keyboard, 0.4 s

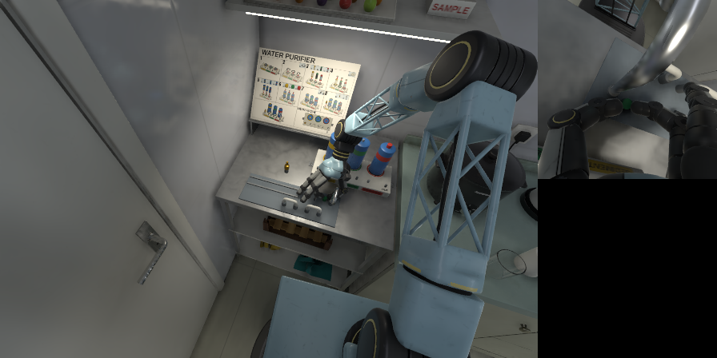R 227 850 524, -22 85 -48, -96 -27 -2, 11, tips 0 -19 158, 30 99 175, 0 15 160, -30 99 175. Base. Camera 1673, 0 81 59, 100 0 0

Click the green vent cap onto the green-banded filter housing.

> r6 x11
